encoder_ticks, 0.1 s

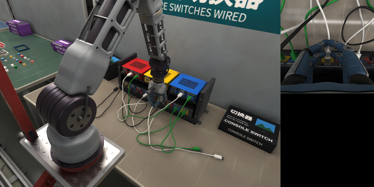R joints 5 37 121 0 21 -96, 724 -38 870, 2 0 -100, -3 100 0, 0, tips 19 -2 146, 18 7 147, -18 14 146, -18 -12 145. Torso joints 464. Base. Camera 66 -386 1481, 66 46 -59, 58 -81 2
2100,2474,3423,2045,2284,954,0,19,-2,146,18,7,147,-18,14,146,-18,-12,145,464,0,0,2048

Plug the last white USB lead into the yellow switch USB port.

2099,2476,3414,2045,2289,955,0,18,36,113,18,-45,96,-18,-39,100,-18,39,101,464,0,0,2048
